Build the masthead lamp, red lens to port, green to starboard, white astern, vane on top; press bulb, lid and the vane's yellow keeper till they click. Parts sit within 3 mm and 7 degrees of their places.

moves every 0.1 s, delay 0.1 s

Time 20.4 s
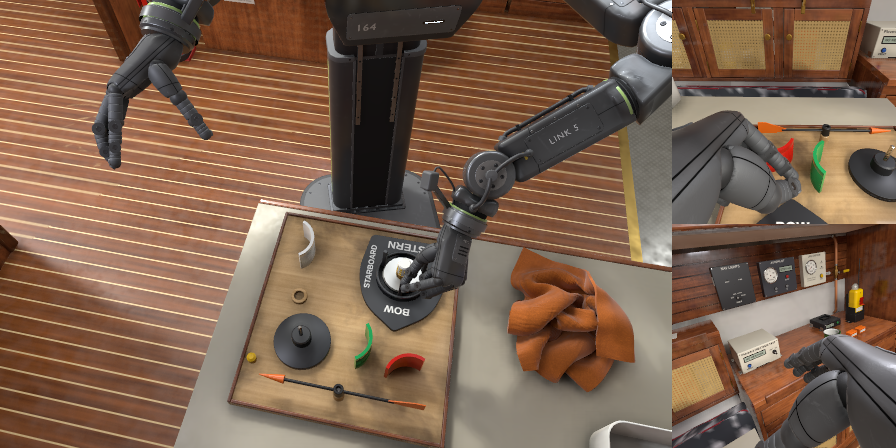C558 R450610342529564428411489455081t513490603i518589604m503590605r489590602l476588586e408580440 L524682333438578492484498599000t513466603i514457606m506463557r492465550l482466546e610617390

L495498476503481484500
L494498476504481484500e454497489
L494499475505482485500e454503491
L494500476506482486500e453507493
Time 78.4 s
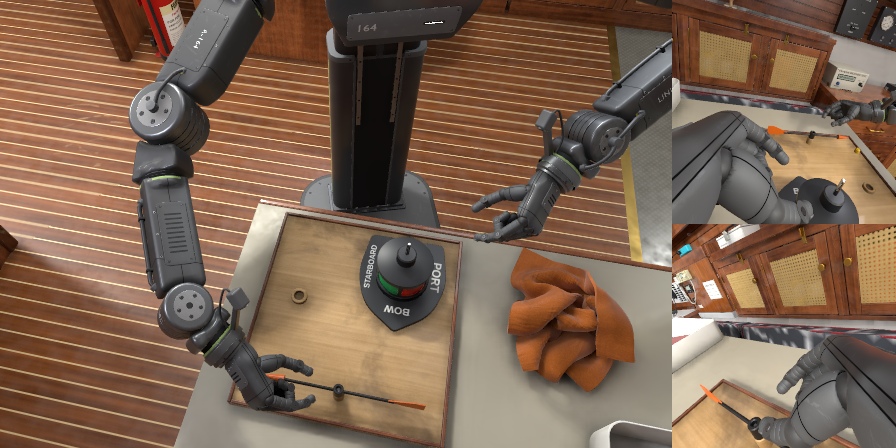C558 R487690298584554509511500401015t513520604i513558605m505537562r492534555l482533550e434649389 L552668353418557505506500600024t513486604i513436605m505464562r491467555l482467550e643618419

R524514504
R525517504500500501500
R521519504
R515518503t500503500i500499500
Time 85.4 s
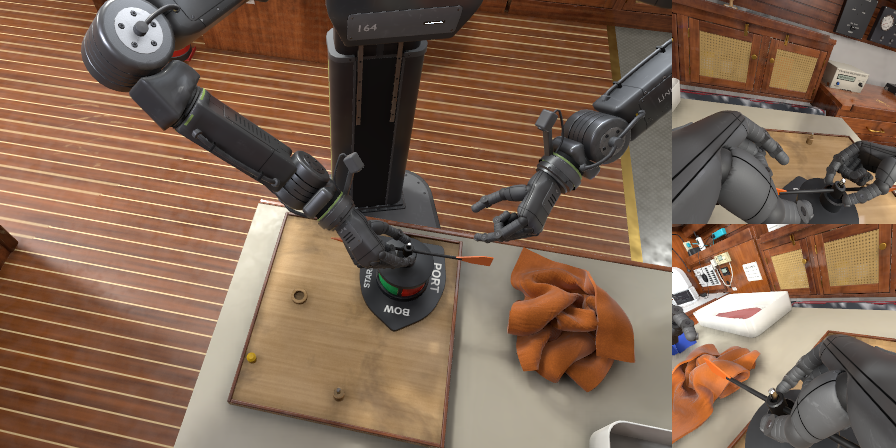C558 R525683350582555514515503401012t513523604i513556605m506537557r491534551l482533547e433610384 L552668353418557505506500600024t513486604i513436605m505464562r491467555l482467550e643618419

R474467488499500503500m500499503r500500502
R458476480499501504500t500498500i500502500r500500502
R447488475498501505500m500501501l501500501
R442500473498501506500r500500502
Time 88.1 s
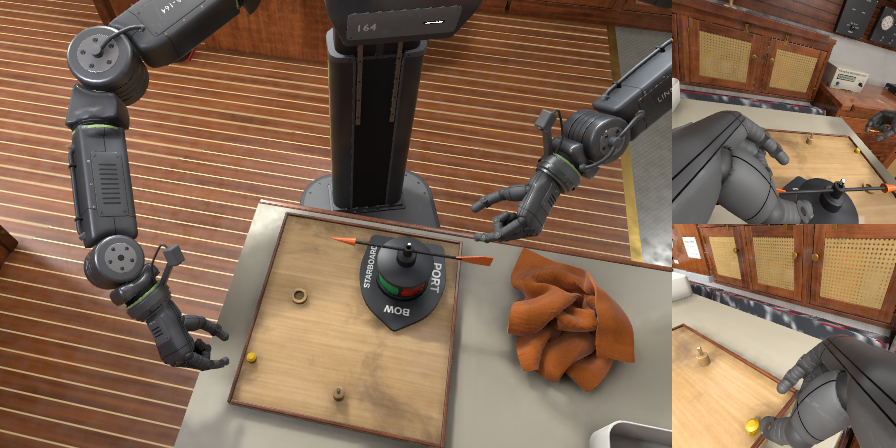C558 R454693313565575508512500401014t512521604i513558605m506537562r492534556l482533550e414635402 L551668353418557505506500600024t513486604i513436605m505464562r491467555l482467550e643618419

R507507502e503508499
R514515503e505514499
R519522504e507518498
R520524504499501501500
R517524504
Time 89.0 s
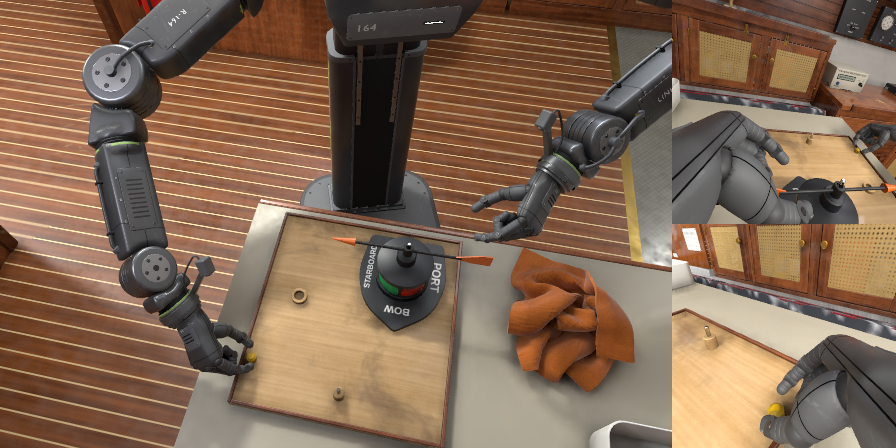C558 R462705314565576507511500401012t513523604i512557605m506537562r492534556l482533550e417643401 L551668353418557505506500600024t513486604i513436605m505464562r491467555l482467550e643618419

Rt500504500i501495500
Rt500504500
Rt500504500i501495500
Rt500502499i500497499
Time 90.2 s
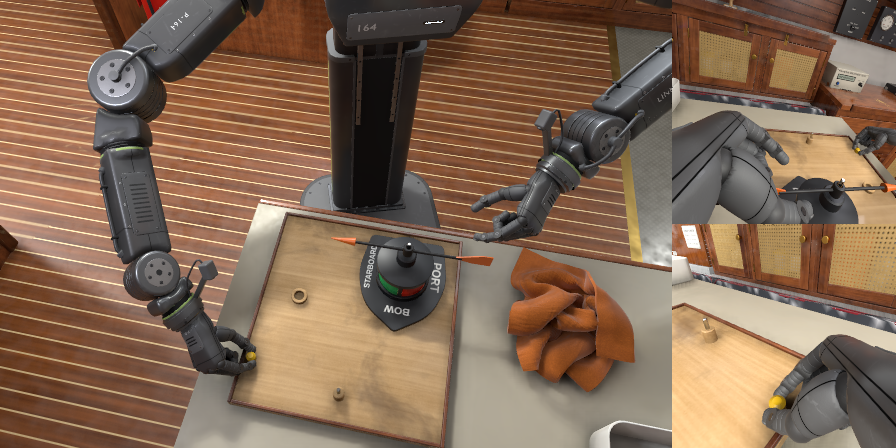C558 R462707315565576507511500401003t513528604i513550605m506537558r492534552l483533547e418644401 L551668353418557505506500600024t513486604i513436605m505464562r491467555l482467550e643618419

Rt500505499i501496499m500500498r500501498
R503495502t500507498i501494498l500501499
R508485505t499505499i500496499
R518475510m500500501r500501500l500500501
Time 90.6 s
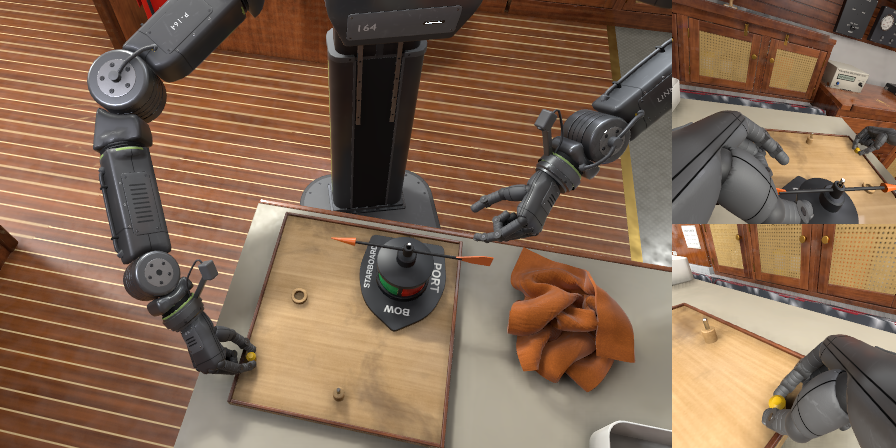C558 R462707315565576507511500401004t513527604i514550605m506537555r492534550l482534545e418644401 L551668353418557505506500600024t513486604i513436605m505464562r491467555l482467550e643618419

R530466517t500504499r500501501
R540463523500500501500t501505499
R548462527t501507498i501493498e492457498
R549465527r500500499l500500499
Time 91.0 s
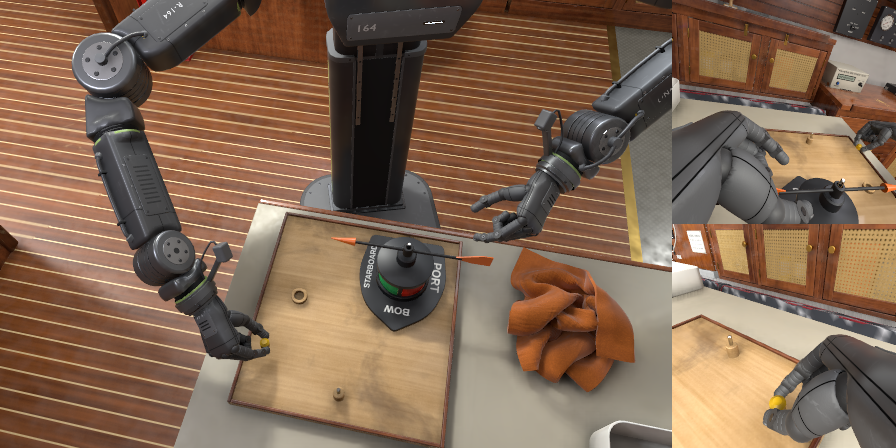C558 R468700318565576507511500401004t512527605i513551605m506537556r492535550l482534546e413636402 L551668353418557505506500600024t513486604i513436605m505464562r491467555l482467550e643618419

R544470525t501508498i501492498m500500499l500501499
R539474523500500500500t501509497i501491497m500500498r500501498l500501498e508457488
R539476524501499500500
R543475527m500500498r499501498
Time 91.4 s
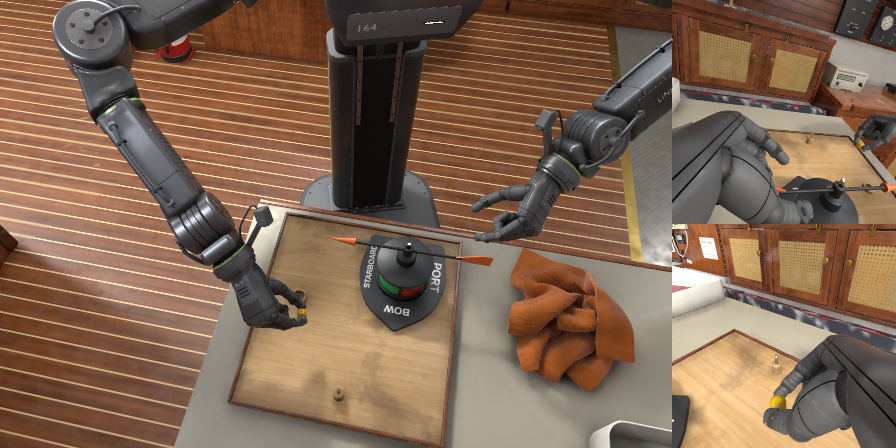C558 R485688327564577506511499401003t513528604i513551605m506537555r492535549l482534545e414621400 L551668353418557505506500600024t513486604i513436605m505464562r491467555l482467550e643618419

R548474529
R551473529500501501500t502509497
R553472529499501501500l500500499
R555474529m500501499e514506484
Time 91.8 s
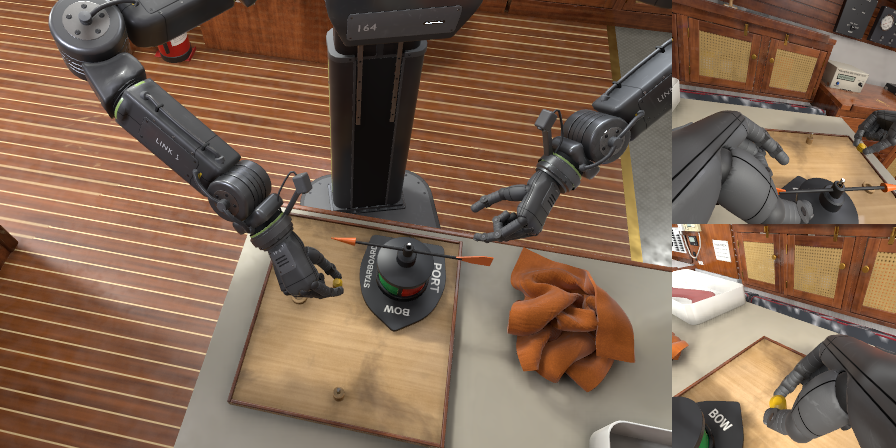C558 R499680336563577508512501401003t513528604i513550605m506537554r491536548l482535544e414621399 L551668353418557505506500600024t513486604i513436605m505464562r491467555l482467550e643618419

R554478529
R550484528
R542493524500500500500
R530503518
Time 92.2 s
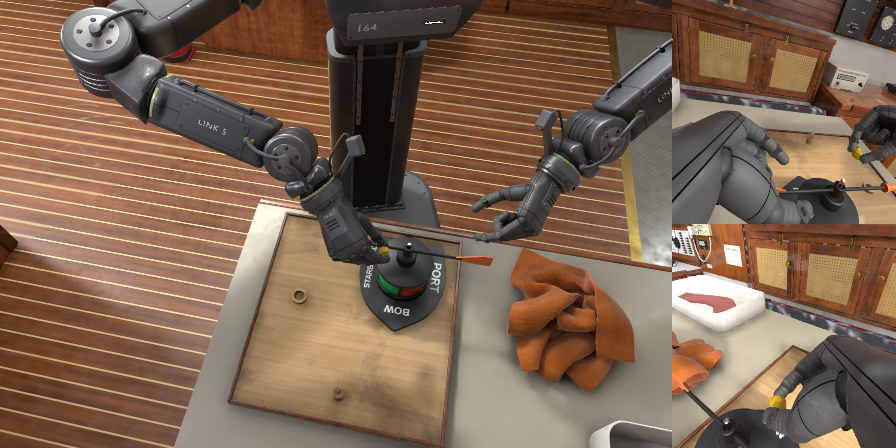C558 R517673345563578507511500401004t514528604i513550605m506538553r491536547l481535543e419623394 L552668353418557505506500600024t513486604i513436605m505464562r491467555l482467550e643618419

R519510512
R509509506t500506498i501494498
Rt500504499i501496499m500499502r500500501l501500501
Rm499499503r500499502l501500502
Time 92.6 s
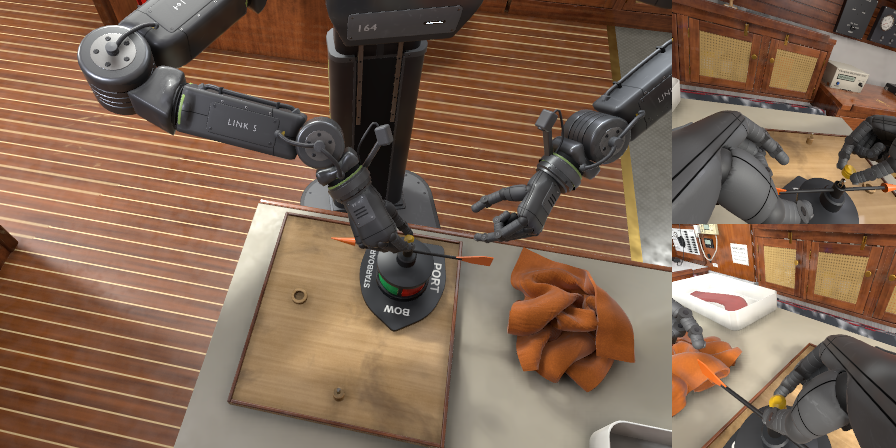C558 R525675349563578507511500401004t513528604i513550605m506538553r491536547l481535543e424627390 L552668353418557505506500600024t513486604i513436605m505464562r491467555l482467550e643618419

Rl501499502
Rm500500502r500499502l500499502
hold
hold
R499500501
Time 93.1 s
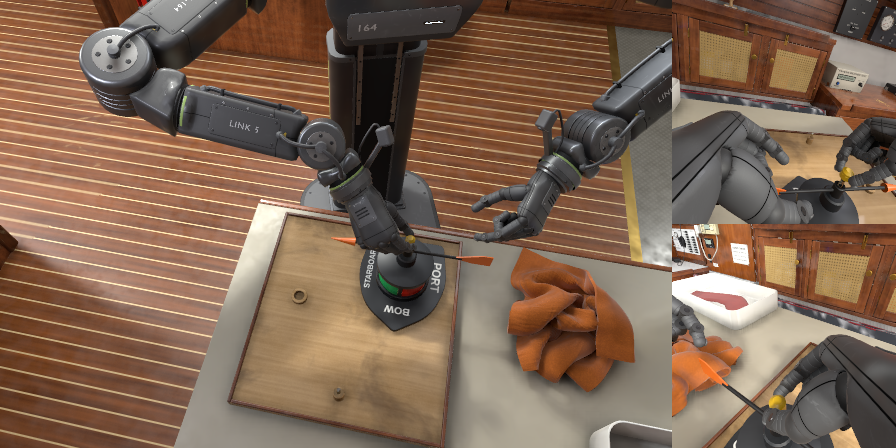C558 R525675350563578507511500401004t513527604i514551605m506537556r491535550l482534545e424627390 L552668353418557505506500600024t513486604i513436605m505464562r491467555l482467550e643618419

hold
hold
R499500501
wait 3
R500500502500500499500
R500501502
R500502502
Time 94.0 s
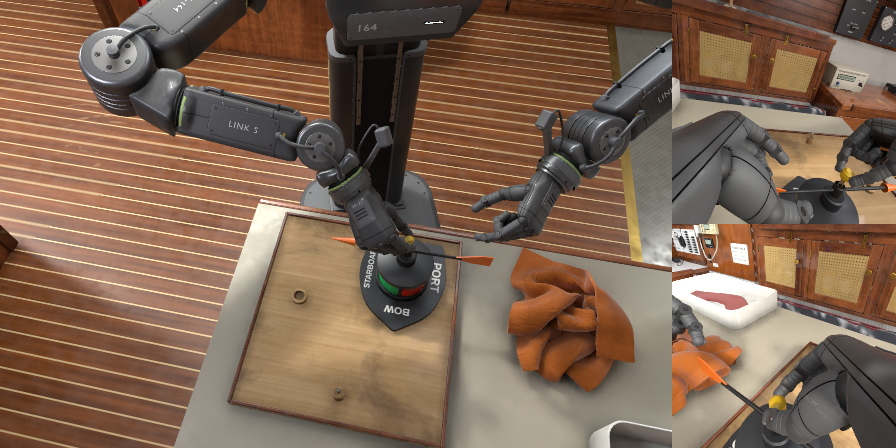C558 R525675350563577507511500401004t513527604i514551605m506537556r491535550l482534545e424627390 L552668353418557505506500600024t513486604i513436605m505464562r491467555l482467550e643618419

R500503501
R500505501
hold
hold
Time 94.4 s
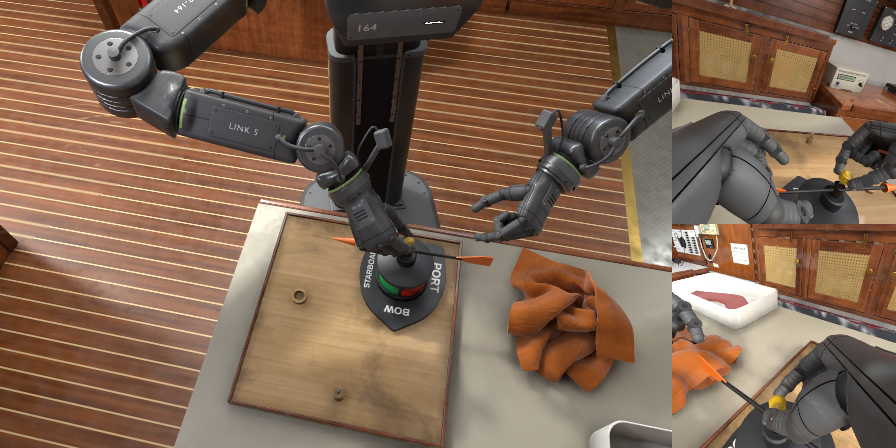C558 R525677350563577507511500401004t513527604i514551605m506537556r491535550l482534545e423628390 L552668353418557505506500600024t513486604i513436605m505464562r491467555l482467550e643618419

hold
hold
R500501501t501504499i500496499m500500501
R500502501t500501500i500499500
Rt500499500i500501500m500500499
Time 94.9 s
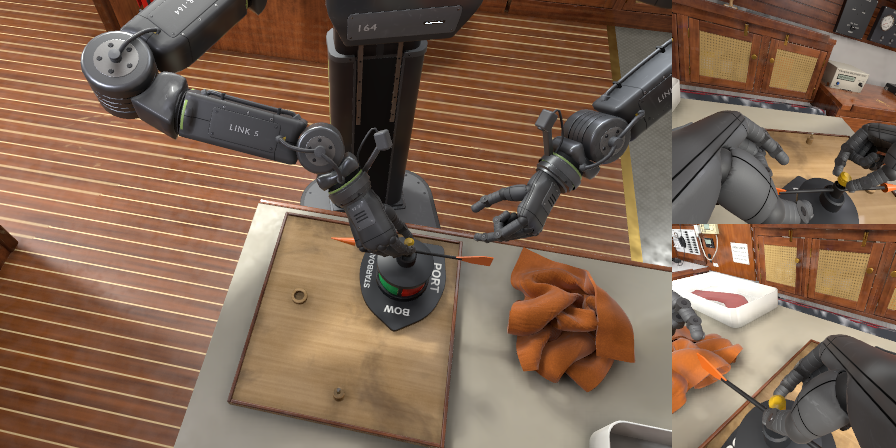C558 R525677350563577507511500401004t513527604i513551605m506537556r491535550l482534545e424629390 L552668353418557505506500600024t513486604i513436605m505464562r491467555l482467550e643618419

Rt500499500i500501500m500500499
Rt500498500i500502500
Rt500497500i500503500
R500497501t500496500i500504500
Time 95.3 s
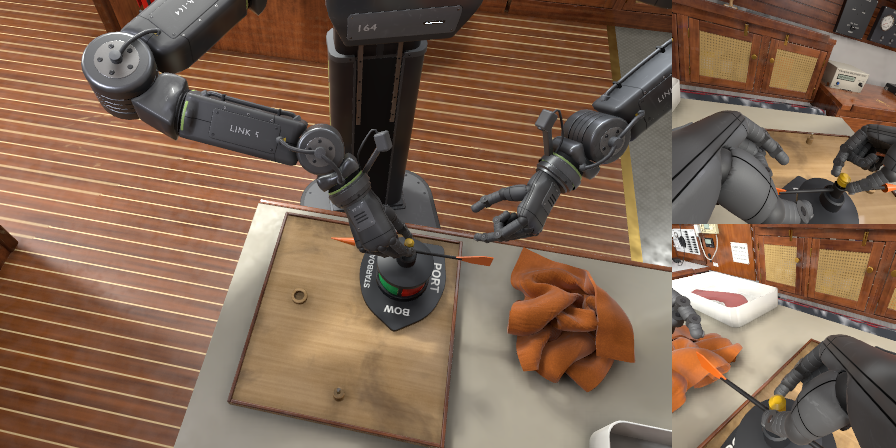C558 R525678350563577507511500401007t513526604i513553606m506537556r491535550l482534545e424629390 L552668353418557505506500600024t513486604i513436605m505464562r491467555l482467550e643618419

R499494501m500499502r500500502l500500501
R499490500m500499504l501499503
R499488500t500503500i500496500m499500506r500499505l501499504e499489499
R499490500t500505500i500494500
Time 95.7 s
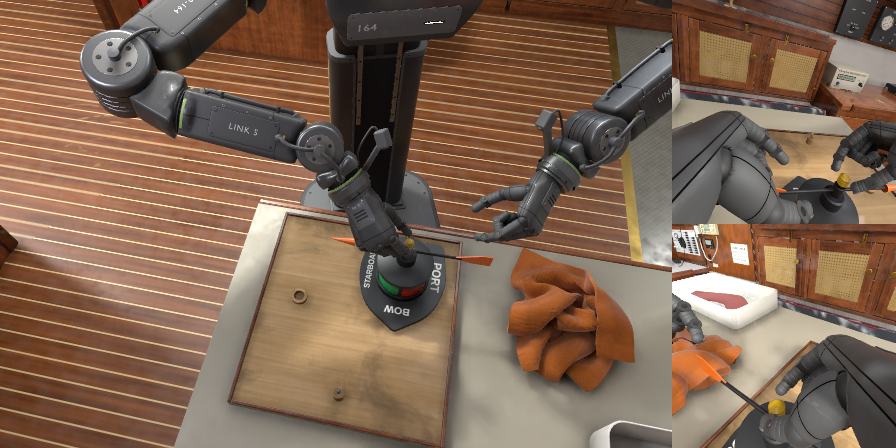C558 R525676350563577507511500401011t513522604i513556606m506536557r491535551l482533547e423628390 L552668353418557505506500600024t513486604i513436605m505464562r491467555l482467550e643618419

R499493500
Rt499504500i500494500
Rt499504500i500494500
R500499501t500504500i501494500
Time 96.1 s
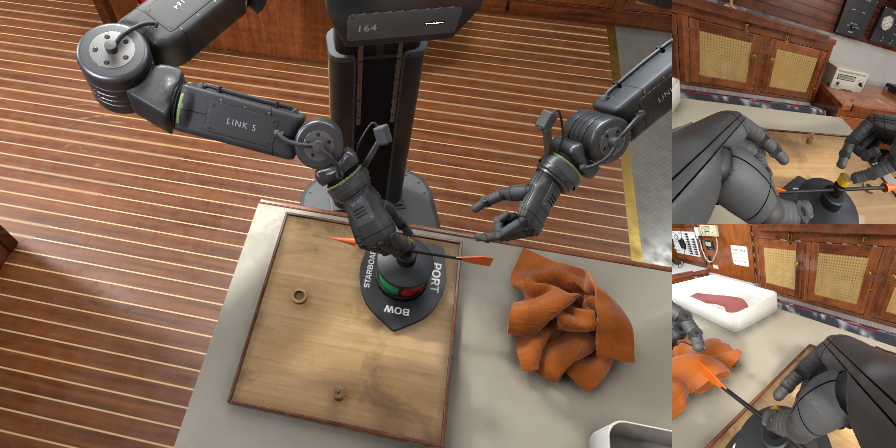C558 R525674349563577507511500401003t513528604i513549606m505537562r491534555l482532550e423626390 L552668353418557505506500600024t513486604i513436605m505464562r491467555l482467550e643618419

Rt500504500i501493499
Rt500504500
Rt500504500
R500501501t500505500i500499500
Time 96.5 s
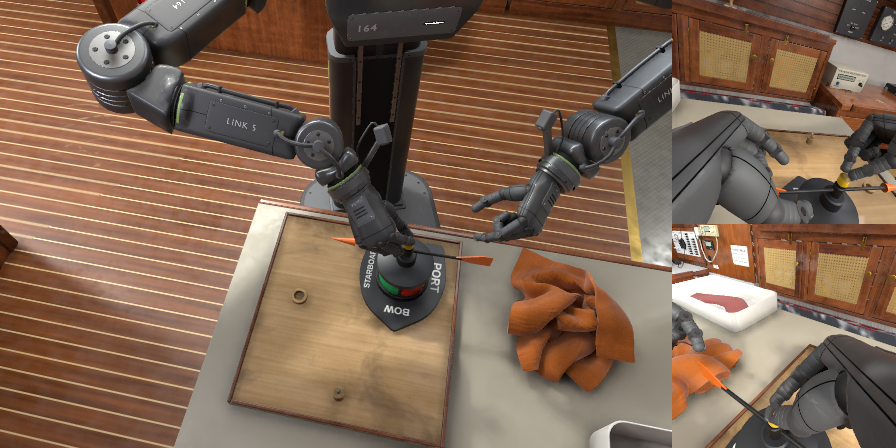C558 R525674349563577507511500401000t513532605i514543605m505537562r491534555l482532550e423626390 L552668353418557505506500600024t513486604i513436605m505464562r491467555l482467550e643618419

R500502501t500502499i500498499
R500505501t501509496i502490496m500500499r500500499
R500507501t501510496i502488496m500500497r500500497l501500498
R499510501t501505498i501494498
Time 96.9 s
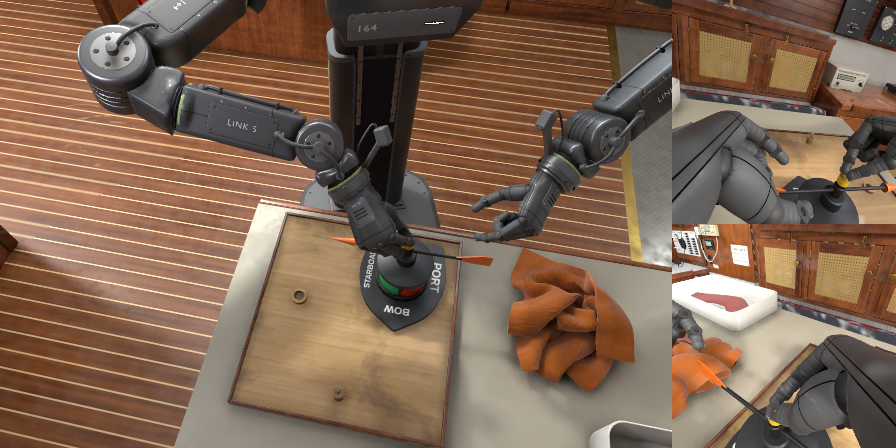C558 R525675349564577507511500401000t513533604i515542605m505537562r491534555l482532550e423626390 L552668353418557505506500600024t513486604i513436605m505464562r491467555l482467550e643618419

R499512501t500508498i501492497m500500497
R499514500r500501498l500501499
R498513500
R499509500l500501499
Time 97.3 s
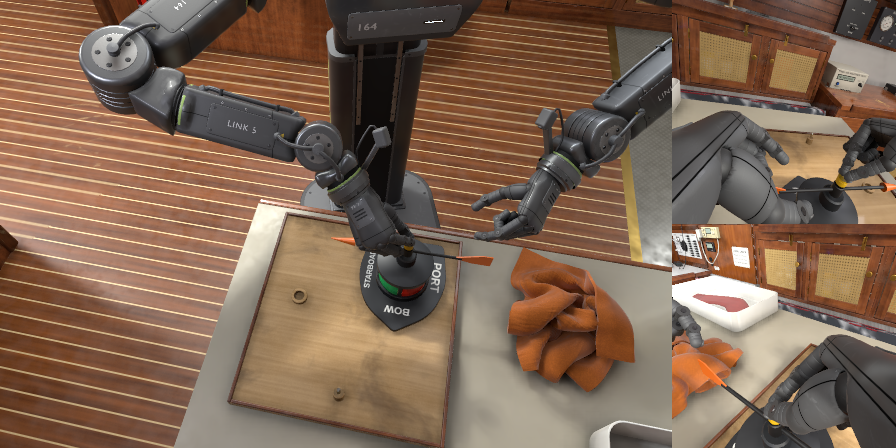C558 R525675349564576507511499401000t515533605i515541605m505537558r491534552l482533547e423627390 L552668353418557505506500600024t513486604i513436605m505464562r491467555l482467550e643618419

R500504500
R500499501
R500495501501500501500
R500494501
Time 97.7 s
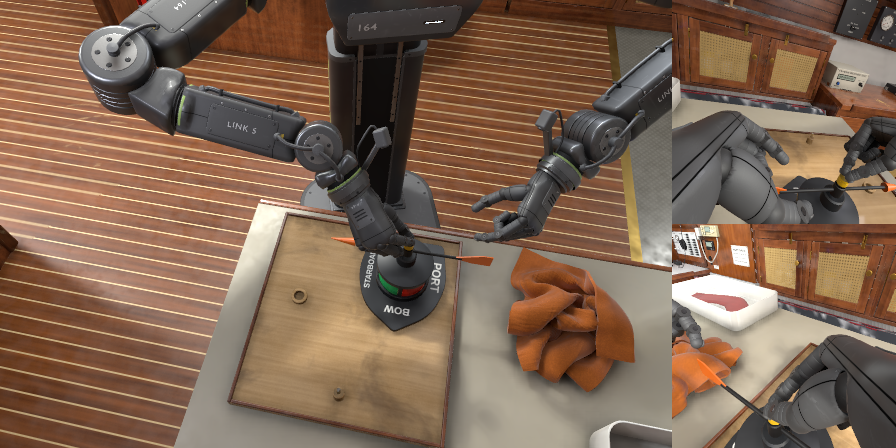C558 R525675349564577507511500401000t514533605i515541605m505537558r491535551l482534547e423627390 L552668353418557505506500600024t513486604i513436605m505464562r491467555l482467550e643618419

R500494501
Rt500509497
Rt501510496i501491496
Rt501511496i501490496
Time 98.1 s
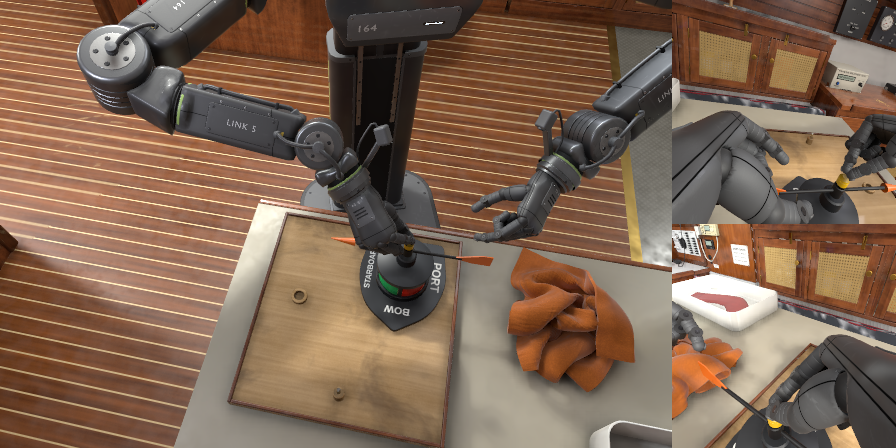C558 R525674349563577507511500401000t512533605i515541605m505537558r491535551l482534547e423626390 L551668353418557505506500600024t513486604i513436605m505464562r491467555l482467550e643618419

Rt501512495i502489495m500500499r500500499l500500499
R500497501
R499486501t501499500i500502500m501500500r500500501l500500501
R495472501t500473503i498529503m500499503e495481503
R481464500t501457499i498546499m500500505l500500503e486473514
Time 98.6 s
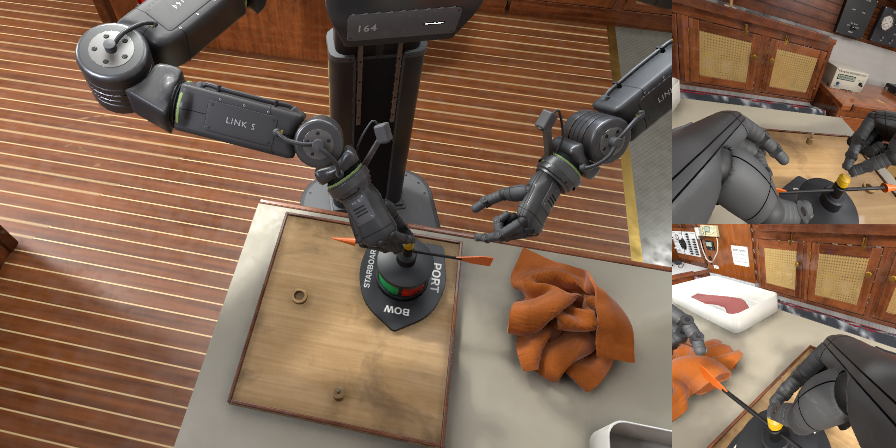C558 R525672349563577507511500401000t512533604i514543605m505537557r492535551l482534546e423625390 L552668353418557505506500600024t513486604i513436605m505464562r491467555l482467550e643618419

R466462498t500459498i499543498r500500502l500500501
R453468497m500500502l500500501
R447476496m500500501r500500502l500500501
R450483496t500497499i500502499
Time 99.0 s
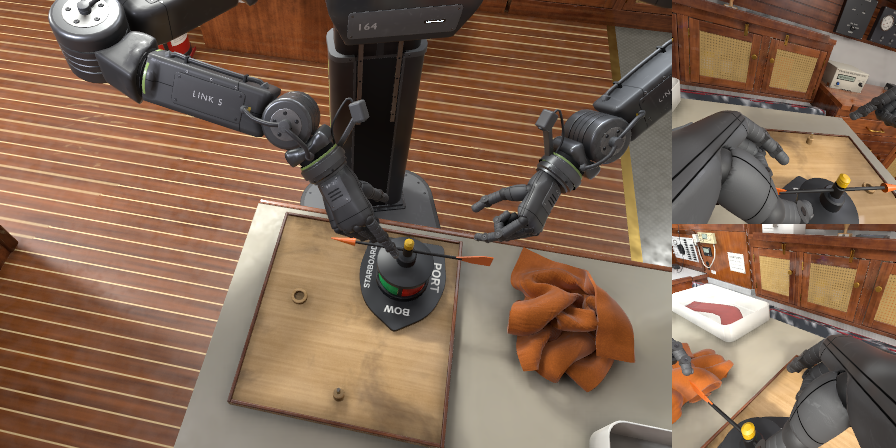C558 R514660348563577507511500401059t512491604i513588604m505537562r492535553l482534548e416617397 L552668353418557505506500600024t513486604i513436605m505464562r491467555l482467550e643618419

R457489497
R472494498r500499501
R485497500
hold
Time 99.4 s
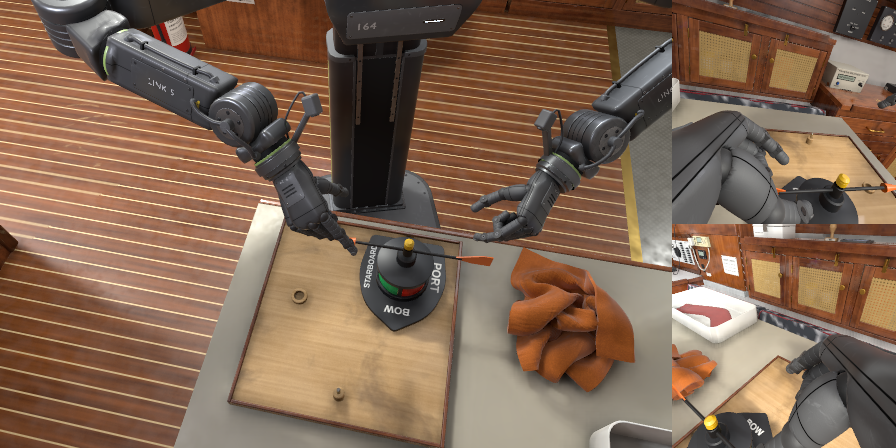C558 R501657347564577507511500401059t512489603i513586605m505537562r492534555l482534549e408616408 L551668353418557505506500600024t513486604i513436605m505464562r491467555l482467550e643618419

hold
hold
hold
hold
hold
R501500501
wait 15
